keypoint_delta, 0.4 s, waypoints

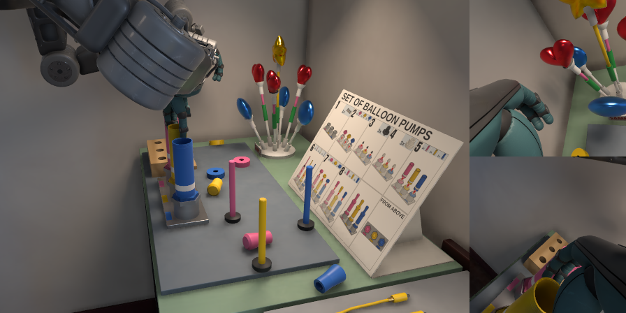R -140 320 937, 0 100 0, -46 0 89, 54, tips 15 12 125, 24 82 126, 6 82 125, -10 40 66. L -84 270 1288, 0 100 -1, -63 0 -78, 56, tips 15 -11 125, 23 -82 126, 6 -83 125, -10 -40 66. Base. Camera 1285, 0 38 92, 100 1 0

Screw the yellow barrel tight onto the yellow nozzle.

R499499501542499547457499451t500500500i500500500m500500500r500500500 L500500500497500497502500504t500500500i500500500m500500500r500500500
